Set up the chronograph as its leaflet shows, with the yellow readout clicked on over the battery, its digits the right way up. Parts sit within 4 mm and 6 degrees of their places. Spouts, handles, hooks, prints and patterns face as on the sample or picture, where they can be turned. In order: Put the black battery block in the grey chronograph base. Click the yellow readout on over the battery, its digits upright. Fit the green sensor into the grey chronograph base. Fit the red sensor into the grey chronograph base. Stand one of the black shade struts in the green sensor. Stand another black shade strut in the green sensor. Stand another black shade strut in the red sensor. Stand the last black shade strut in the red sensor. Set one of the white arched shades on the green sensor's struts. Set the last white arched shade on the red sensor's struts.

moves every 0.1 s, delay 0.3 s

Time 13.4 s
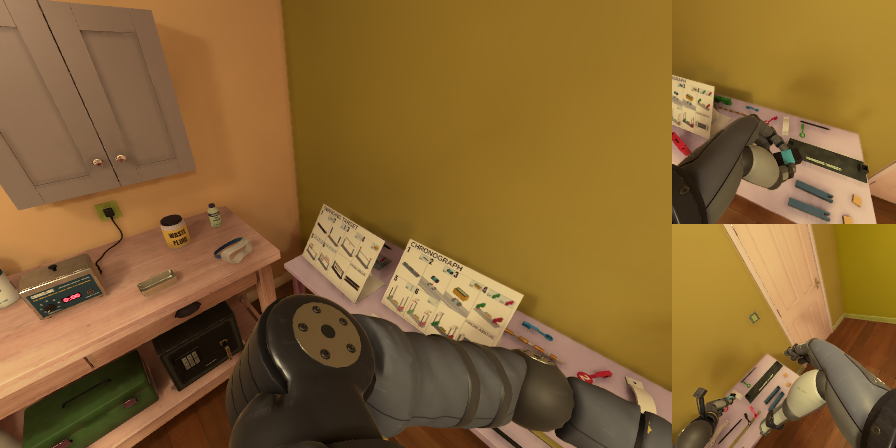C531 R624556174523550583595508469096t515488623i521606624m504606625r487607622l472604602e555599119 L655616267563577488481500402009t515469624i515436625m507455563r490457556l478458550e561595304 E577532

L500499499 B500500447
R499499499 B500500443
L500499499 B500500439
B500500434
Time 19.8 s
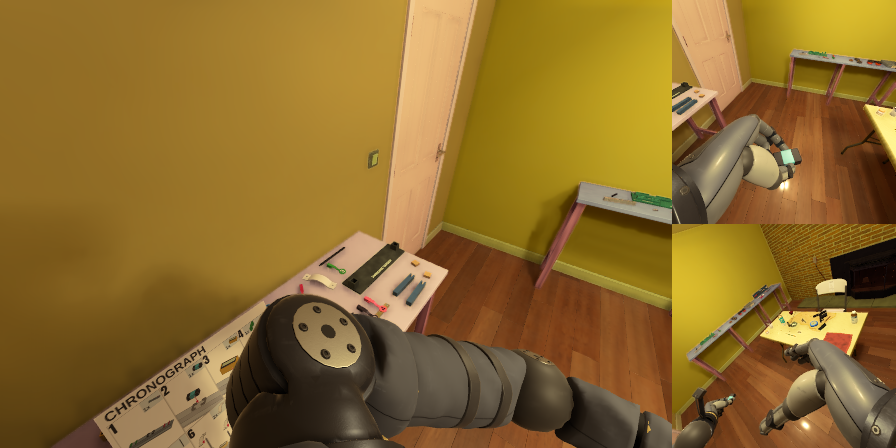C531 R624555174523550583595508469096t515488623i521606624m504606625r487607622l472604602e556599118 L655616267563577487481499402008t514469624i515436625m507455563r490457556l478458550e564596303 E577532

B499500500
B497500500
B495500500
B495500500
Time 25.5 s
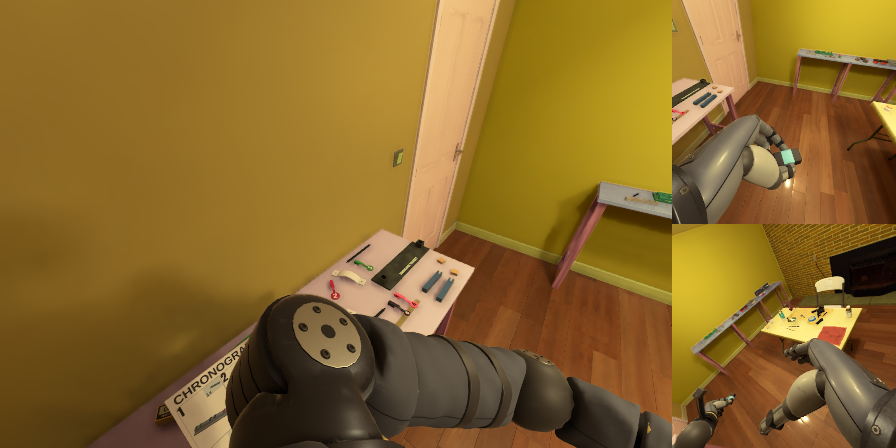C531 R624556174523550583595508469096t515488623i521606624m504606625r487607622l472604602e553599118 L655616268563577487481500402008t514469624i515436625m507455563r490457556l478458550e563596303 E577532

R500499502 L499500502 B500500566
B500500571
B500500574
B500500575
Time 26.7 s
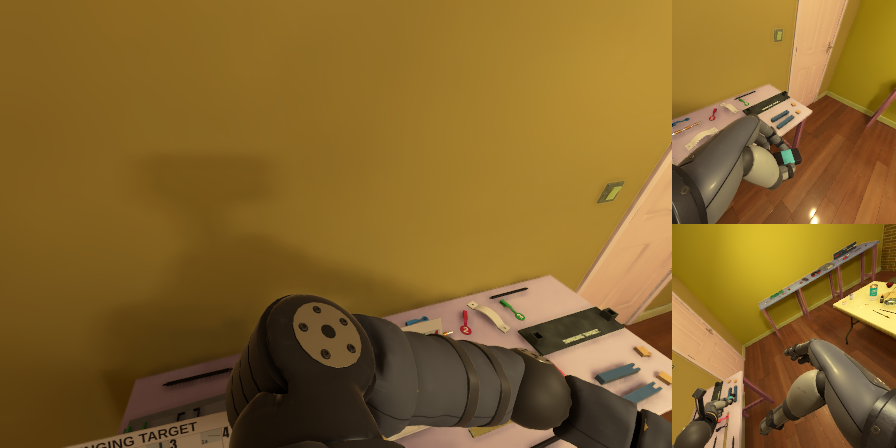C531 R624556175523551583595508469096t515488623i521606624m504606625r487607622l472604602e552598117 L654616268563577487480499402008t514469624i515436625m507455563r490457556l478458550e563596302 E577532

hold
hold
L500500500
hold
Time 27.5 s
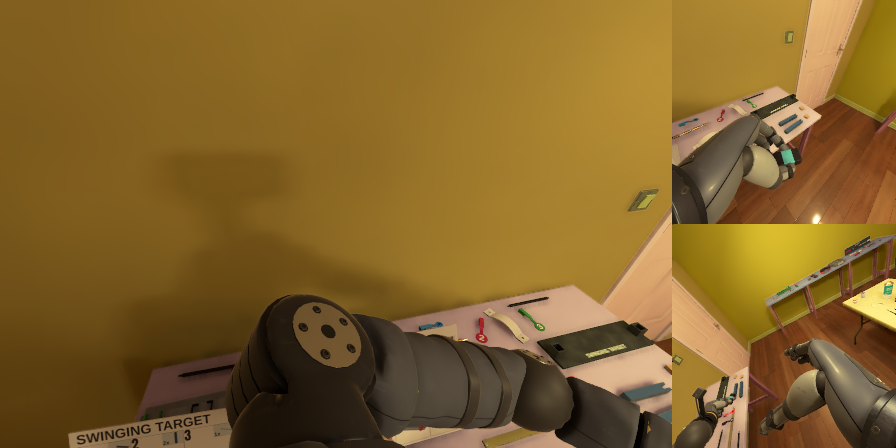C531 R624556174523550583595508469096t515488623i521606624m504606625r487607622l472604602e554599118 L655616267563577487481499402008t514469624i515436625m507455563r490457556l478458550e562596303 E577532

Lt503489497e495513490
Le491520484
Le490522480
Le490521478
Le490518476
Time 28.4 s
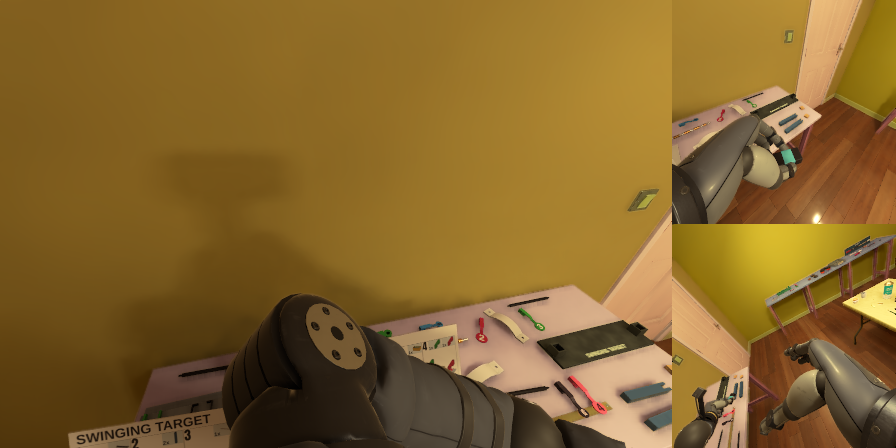C531 R624556174523550583595508469096t515488623i521606624m504606625r487607622l472604602e554599118 L655616267562577487480499402009t516469624i515436625m507455563r490457556l478458550e557607291 E577532

hold
L500500501
hold
hold
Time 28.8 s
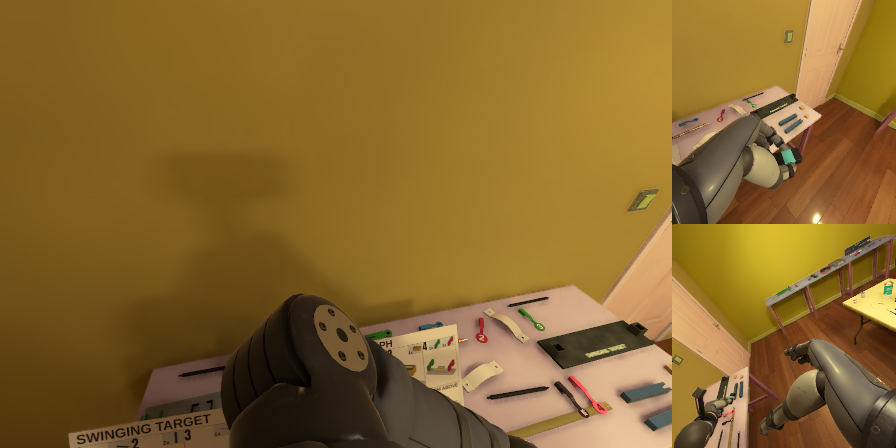C531 R624555175523550583595508469096t515488623i521606624m504606625r487607622l472604602e554599118 L655616267563577487480499402009t516469624i515436625m507455563r490457556l478458550e553611283 E577532

L499497507e501499509
L499493518501501500500e504496524
L498489532502502501500e505492541
L495486544503503502500e503490551
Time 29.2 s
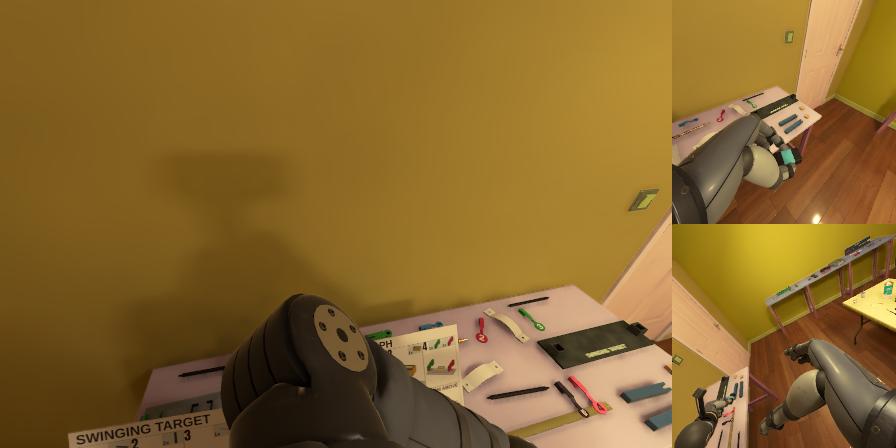C531 R624555174523550583595508469096t515488623i521606624m504606625r487607622l472604602e554598118 L655616267563577487480499402008t515469624i515436625m507455563r490457556l478458550e553611283 E577532

L492485550504504502500e497493549
L489485551505505503500e491497543
L486486550506507504500e488498540
L484487549506507504500e484501536
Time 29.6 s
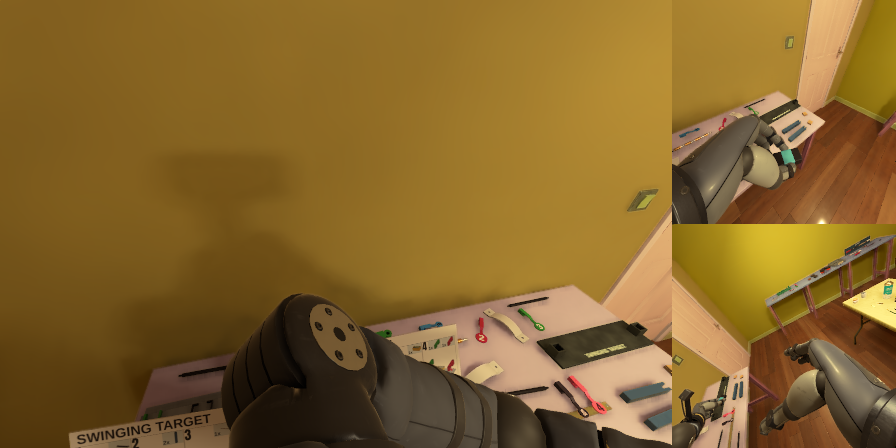C531 R624556174523550583595508469096t515488623i521606624m504606625r487607622l472604602e554599118 L654612281561578488478502402008t515469624i515436625m507455563r490457556l478458550e555609299 E577532

L482489549507508505500e482501534
L479490549508509506500e480498537
L476491548508509506500e477496539
L473493546507509506500e474495539
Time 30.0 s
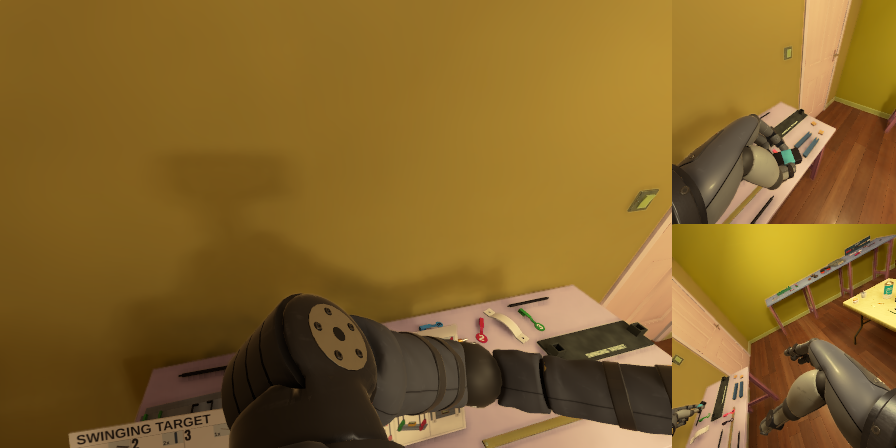C531 R624556174523550583595508469096t515488623i521606624m504606625r487607622l472604602e554599118 L648606303556582489469509405008t515469624i515436625m507455563r490457556l478458550e549608317 E577532

L471494544507510507500
L468495542508511508500
L465498540507512509500
L463500538507512510500
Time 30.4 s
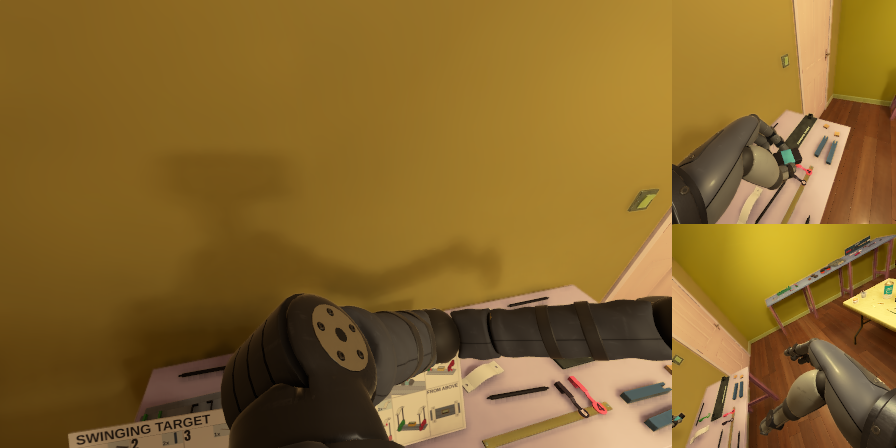C531 R624555174523550583595508469096t515488623i521606624m504606625r487607622l472604602e554599118 L637602324547588492455516412008t515469624i515436625m507455563r490457556l478458550e539607334 E577532

L461501535506512511500
L459503532505513511500e457483530
L458505530505513511500e454480528
L456506528504512511500
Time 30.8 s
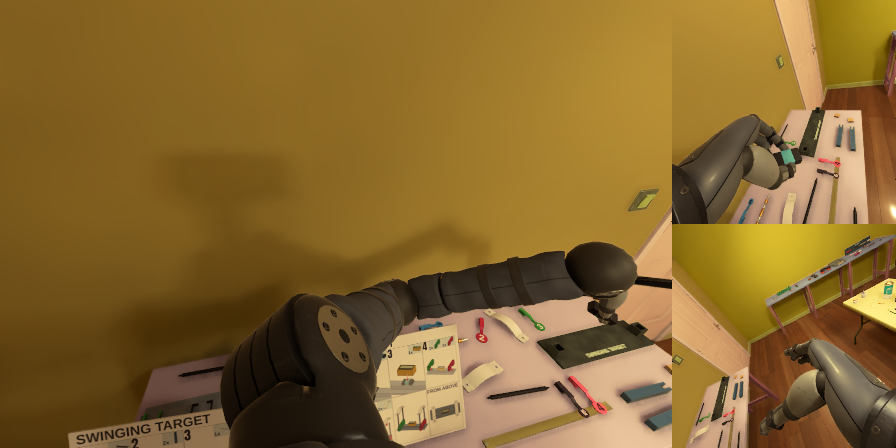C531 R624555174523550583595508469096t515488623i521606624m504606625r487607622l472604602e554598118 L622602342534594495438519424008t515469624i515436625m507455563r490457556l478458550e524603349 E577532

L454508524503512512500t500489497i502511497
L453510522502513512500
L456510518501512511500
L460510514501510510500
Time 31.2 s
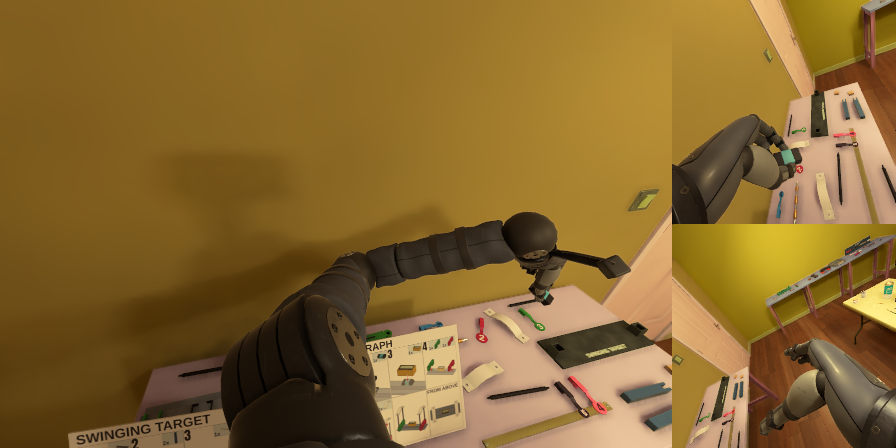C531 R624555174523550583595508469096t515488623i521606624m504606625r487607622l472604602e554599118 L603604356517598497422512439008t515469624i515436625m507455563r490457556l478458550e504595361 E577532

L462510512500510510500e464477504
L461511510499510510500e471501496
L459513509499510510500e474519490
L455515509498511510500
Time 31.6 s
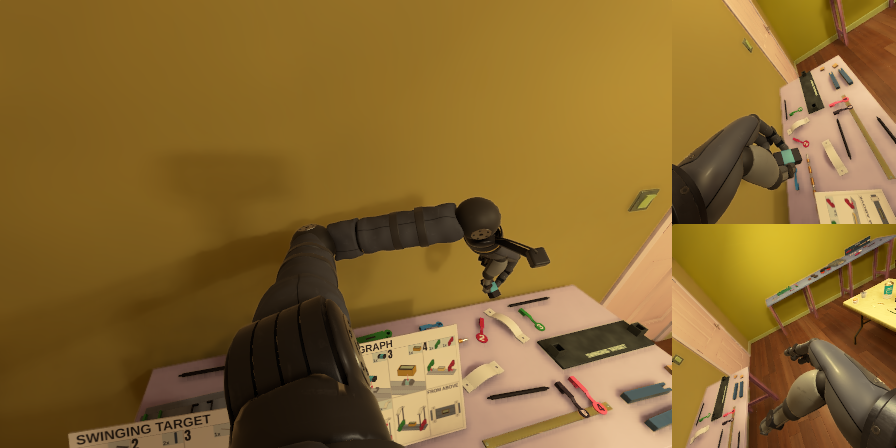C531 R624555174523550583595508469096t515488623i521606624m504606625r487607622l472604602e554599118 L583609364500600499411500454008t515469624i516436625m507455563r490457556l478458550e484582367 E577532

L451516509498511511500
L449518507497511511500e474521484
L450519505496511511500e474515484
L450520503495511511500e475514483
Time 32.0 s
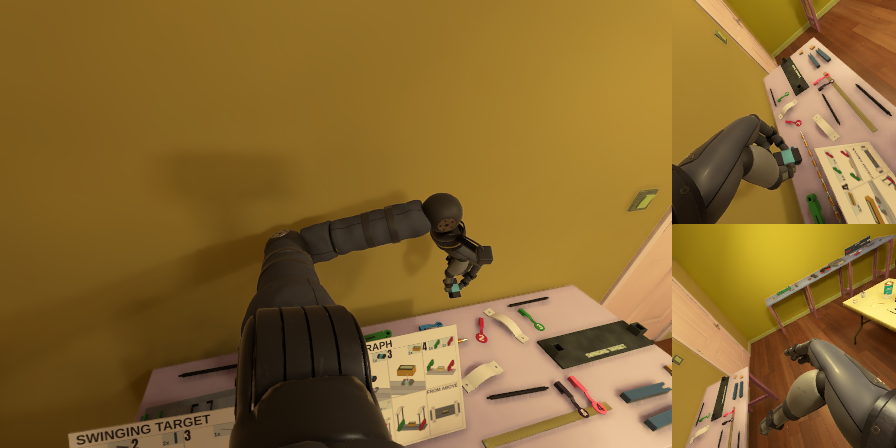C531 R624556174523550583595508469096t515488623i521606624m504606625r487607622l472604602e554599118 L564614369486599498406486470008t514469624i516436625m507455563r490457556l478458550e471587364 E577532

L450520502495512511500e476513482
L450521500494512510500e476512481
L450521499493511509500
L450522498493511509500
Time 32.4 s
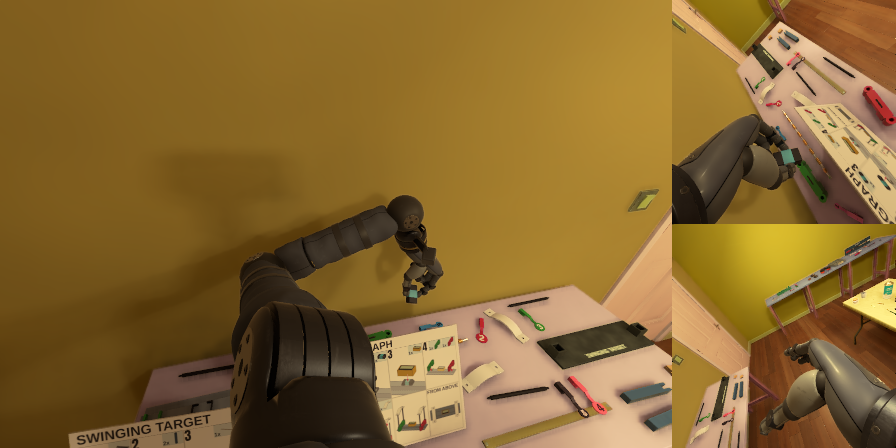C531 R624556174523550583595508469096t515488623i521606624m504606625r487607622l472604602e554599118 L541622371471596497405471488008t514469624i516436625m507455563r490457556l478458550e460595356 E577532

L450522496493512509500e480511479
L451522494492512508500
L452522494492512507500
L452522493492512507500
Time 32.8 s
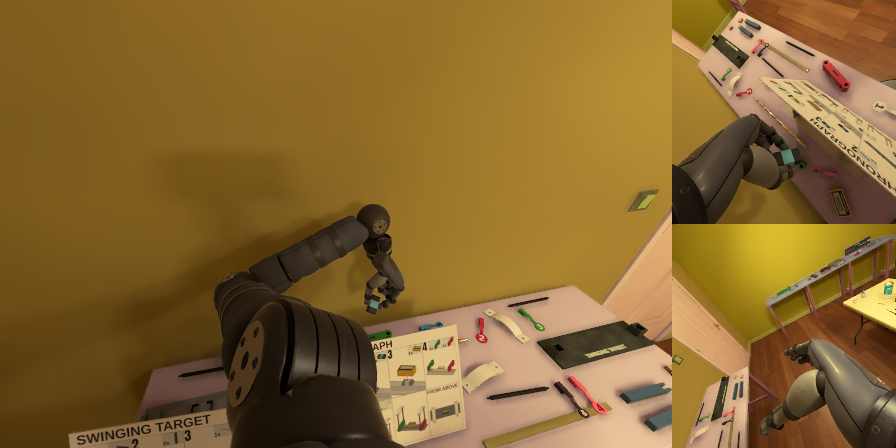C531 R624556174523550583595508469096t515488623i521606624m504606625r487607622l472604602e554599118 L516632371456590495410457511008t514469624i516436625m507455563r490457556l478458550e447601345 E577532

L452522492491512506500
L452523491490512505500
L452523490490512505500
L453523489491513504500
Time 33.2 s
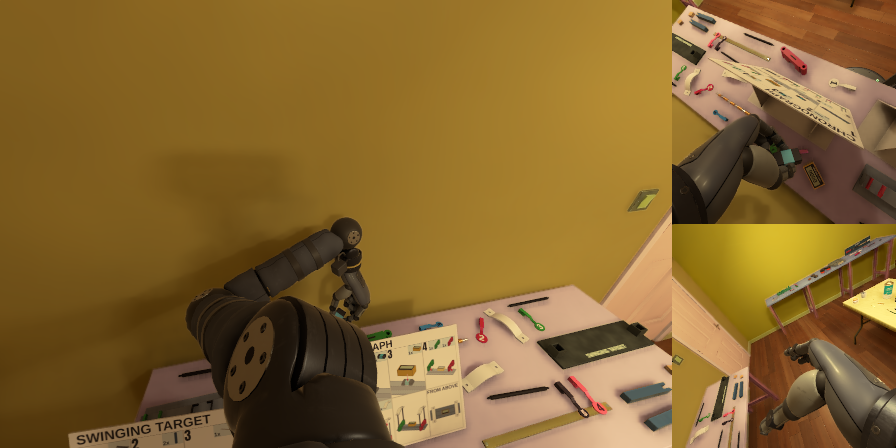C531 R624556174523550583595508469096t515488623i521606624m504606625r487607622l472604602e554599118 L497640368447585493418451529008t514469624i516436625m507455563r490457556l478458550e440602338 E577532

L453523489491513503500
L453523488490513503500
L454523487489513503500
L454524487489513502500
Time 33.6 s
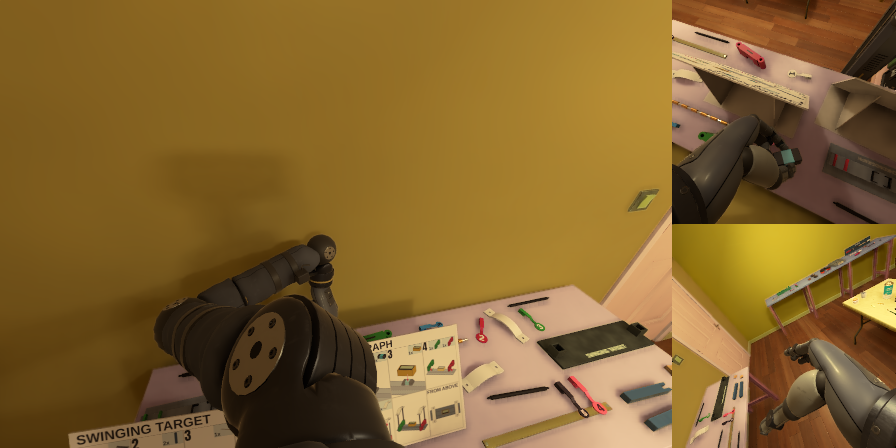C531 R624556174523550583595508469096t515488623i521606624m504606625r487607622l472604602e554599118 L475650364440580492429452551008t514469624i516436625m507455563r490457556l478458550e431599331 E577532

L455524486490513500500
L455524485490513500500
L455524484489513500500
L455525484489513499500
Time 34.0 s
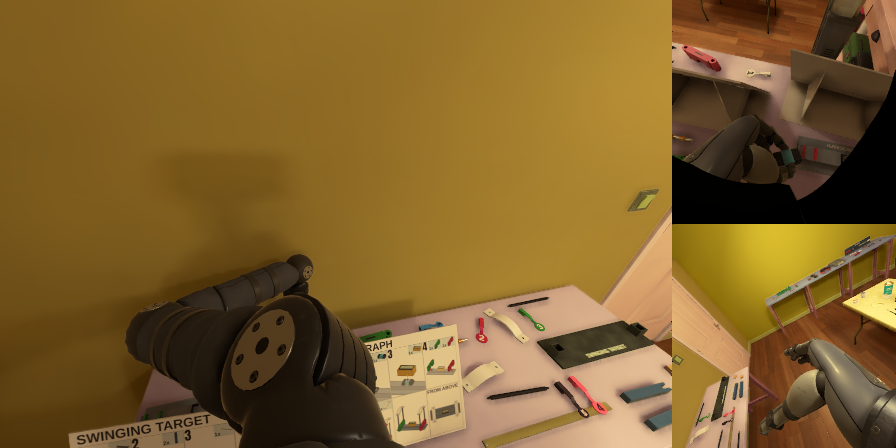C531 R624556174523550583595508469096t515488623i521606624m504606625r487607622l472604602e554599118 L454661359435576492443459571008t514469624i516436625m507455563r490457556l478458550e425595325 E577532

L456525484489513498500t502489497
L457525484489513497500
L458526483490513497500
L464523484491511497500
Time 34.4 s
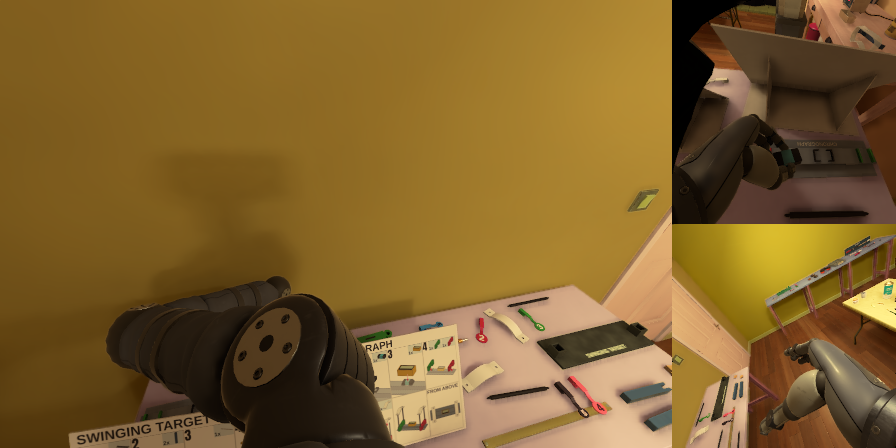C531 R624556174523550583595508469096t515488623i521606624m504606625r487607622l472604602e554599118 L434672352434575492458473587008t514469624i516436625m507455563r490457556l478458550e422593322 E577532

L472519488493508497500
L482513493496506498500
L491508496498503499500
L497504498499501500500
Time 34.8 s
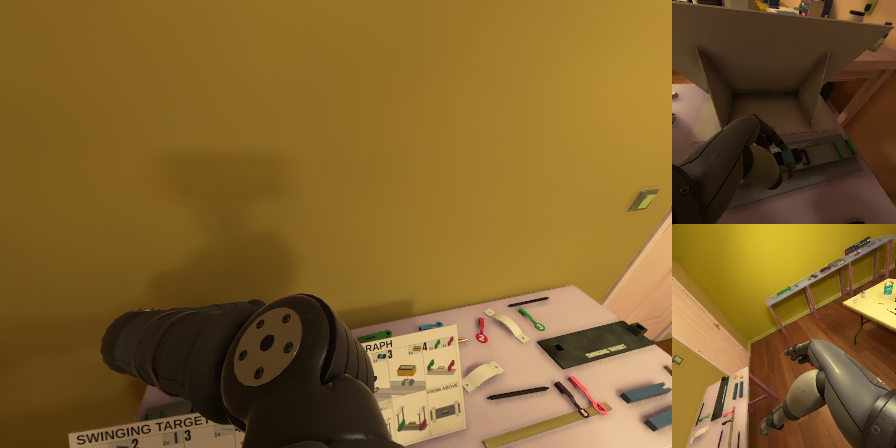C531 R624556174523550583595508469096t515488623i521606624m504606625r487607622l472604602e554599118 L414684344436577492476490597008t515469624i516436625m507455563r490457556l478458550e422594320 E577532

L499502499
L500501500
hold
hold
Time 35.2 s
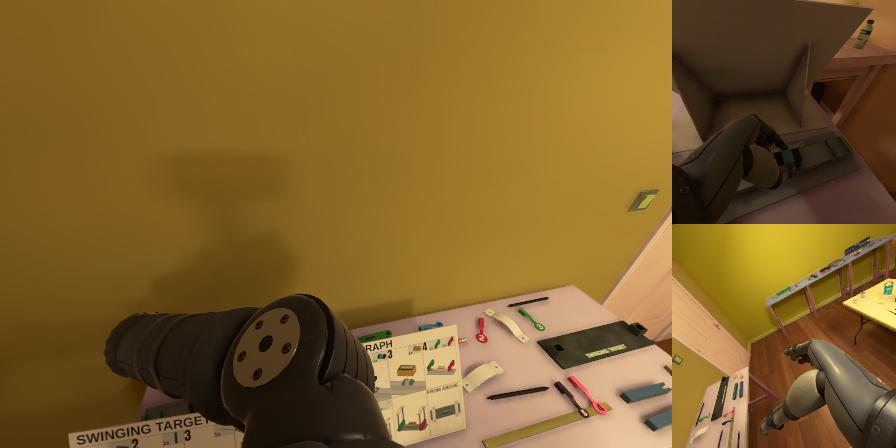C531 R624556174523550583595508469096t515488623i521606624m504606625r487607622l472604602e554599118 L410687342437577492480494598008t515469624i516436625m507455563r490457556l478458550e422595320 E577532

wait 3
L502504499501499500500t503481493i503519493m500500501r500501501l501500501
L503509497501498500500t504469487i505530487
L502510498t505466484i506533484
L500509500
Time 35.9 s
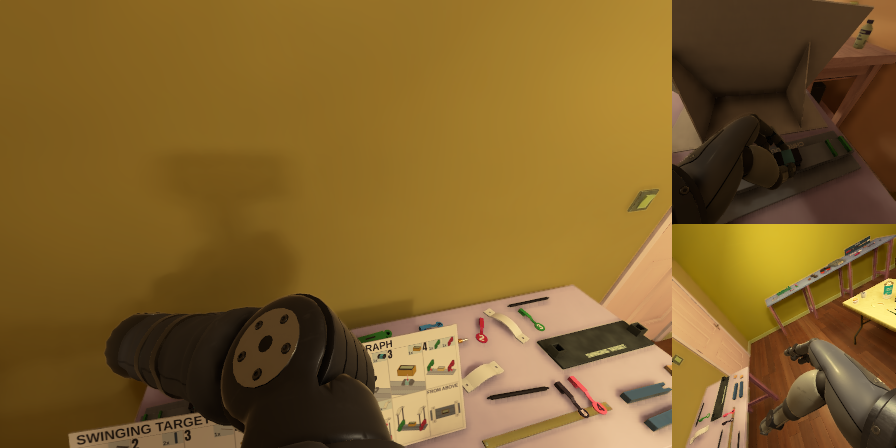C531 R624556174523550583595508469096t515488623i521606624m504606625r487607622l472604602e554599118 L410688342437577492480493598008t515469624i516436625m507455563r490457556l478458550e423595320 E577532

L500508500501500500500i506533484m500500499r500499499
L501508499
L501510499
L501512499
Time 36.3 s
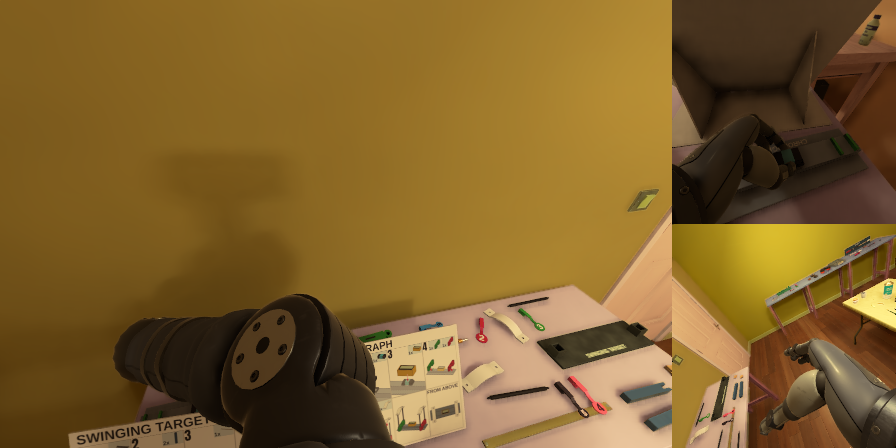C531 R624556174523550583595508469096t515488623i521606624m504606625r487607622l472604602e554599118 L411692342437577492478492597007t516467624i515436625m507455563r490457557l479458551e424599320 E577532

L501515499
L501517500
L500513501
L499508502t503462483i505527487l500500499
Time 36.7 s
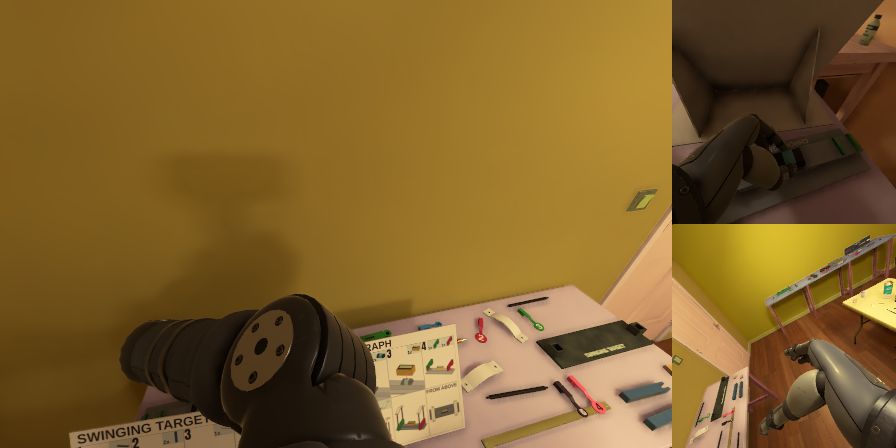C531 R624556175523550583595509469096t515488623i521606624m504606625r487607622l472604602e553599119 L410693342436576492478492597008t516471624i516440623m507455563r490457556l479458551e425600322 E577532

L499504503
L499501503
L499500502
L500500501
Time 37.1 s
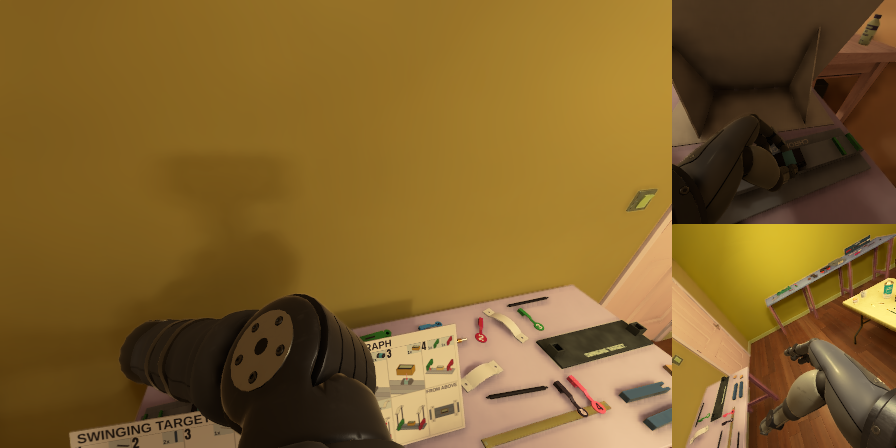C531 R624556175523550583595509469096t515488623i521606624m504606625r487607622l472604602e554599119 L411693342436576492479492597009t516471624i516440623m507455563r490457556l478458551e425600321 E577532

L500500501
Lt504464484i506530485
hold
hold
Lt502481494i503516494
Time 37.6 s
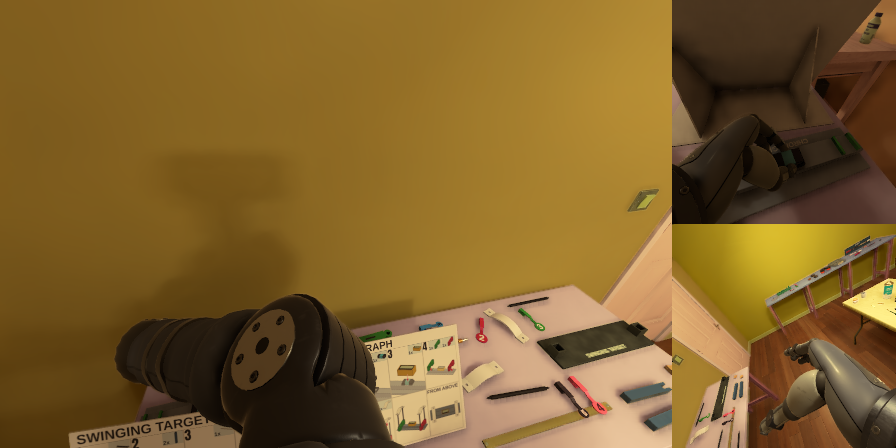C531 R624556174523550583595508469096t515488623i521606624m504606625r487607622l472604602e554599118 L411693342437577492478492597008t515470624i516439624m507455563r490457556l478458550e425599320 E577532

Lt501500500i499500500
Lt500501500i500499500
Lt500503500i500498500
Lt500503500i500497500
Lt500507500i500494501m500501503r500501502l500501501
Lt500505500i499491501m500501506r500500504l501502505
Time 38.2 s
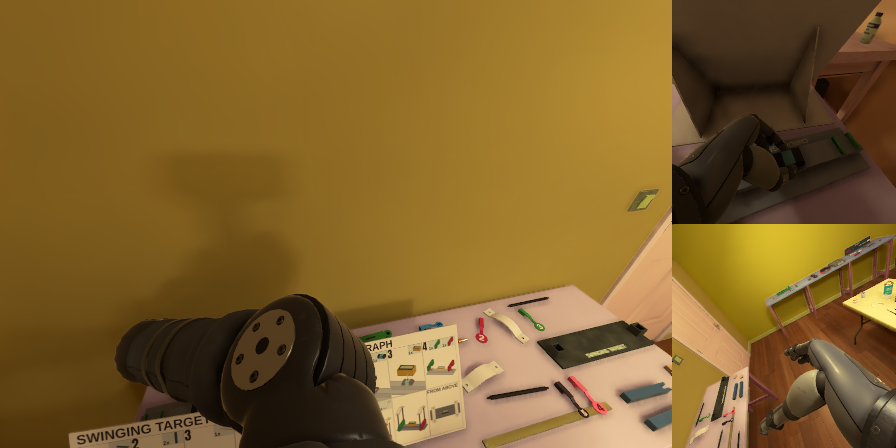C531 R624556174523550583595508469096t515488623i521606624m504606625r487607622l472604602e554599118 L411693342437577492478492597011t515472624i516437624m507455563r490457556l478458550e425599320 E577532

Lt500503500i499490501r500501505l500501504
Li499491501m500500506r500503505l501502504
Lt500499500i499500500m500500506r500503504l500501504
Li500503500r500502503l500501504
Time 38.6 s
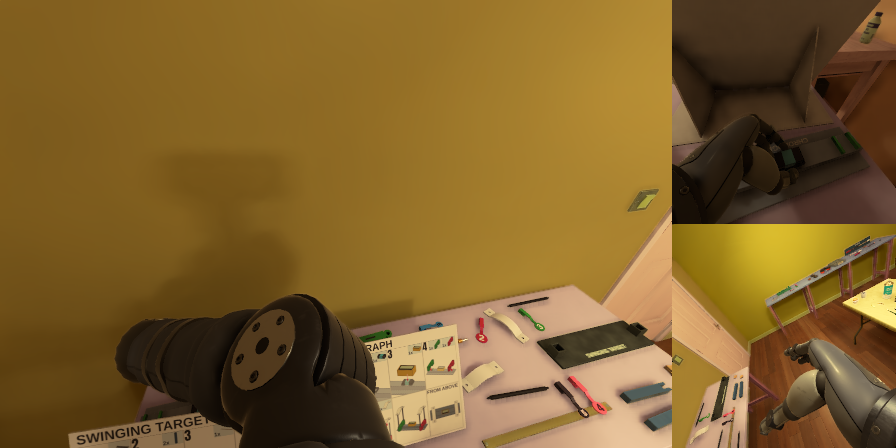C531 R624556174523550583595508469096t515488623i521606624m504606625r487607622l472604602e554599118 L411693342437577492478492597021t515478624i515428625m507456568r490457560l479460554e425599320 E577532

Lr500500502
Lr500500502
Li500501500l501500501
hold
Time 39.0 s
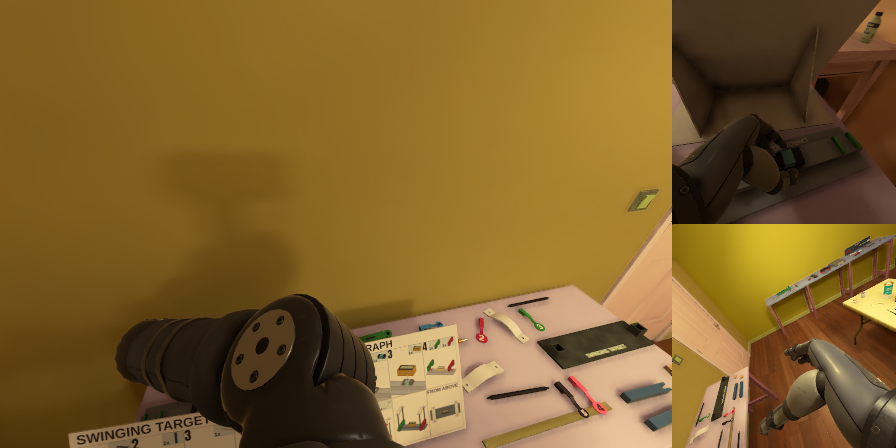C531 R624556174523550583595508469096t515488623i521606624m504606625r487607622l472604602e554599118 L411693342437577492478492597020t515477624i515428625m507456573r490460564l478461559e425599320 E577532

Lm499500501r500499501
hold
Lm500500501
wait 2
L501496501
L502492501499500500500
L502493501
hold
